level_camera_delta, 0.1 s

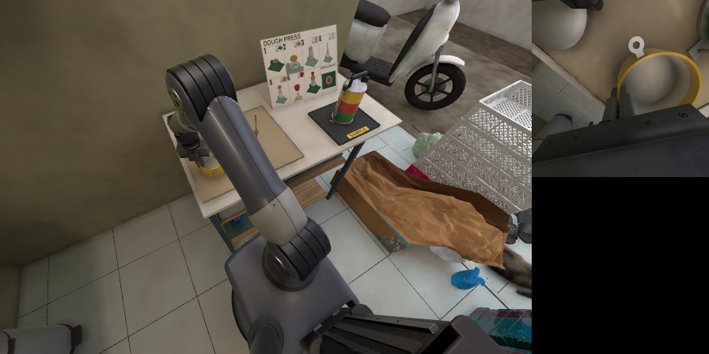R -270 674 495, 1 100 0, 100 -1 8, 2. Base. Camera 718, 0 84 54, 100 0 0

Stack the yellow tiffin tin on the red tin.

R500499500500500500498 B500500500
